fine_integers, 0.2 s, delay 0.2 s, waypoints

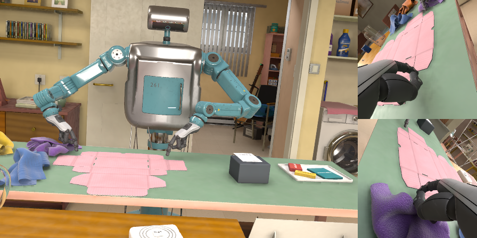R 455 -408 20, 0 0 -100, 56 83 0, 0, tips 32 78 94, 29 110 121, 6 40 64. L 432 92 20, 0 0 -100, -60 80 0, 0, tips 32 -78 94, 29 -110 122, 5 -40 64. Base. Camera 2008 -30 460, -98 6 -18, 5 100 8
45460,-40766,1963,-9142,-30007,-34,0,3234,7828,9448,2865,10998,12104,570,4006,6421,43225,9170,1953,9840,-29792,56,0,3233,-7835,9405,2911,-10980,12158,514,-4020,6387,0,0,0

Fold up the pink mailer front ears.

45489,-40730,456,-9158,-30027,-27,0,3225,7831,9439,2869,10992,12107,571,4008,6410,43236,9164,445,9852,-29804,71,0,3323,-7820,9400,2917,-10983,12155,514,-3980,6444,-38,36,1
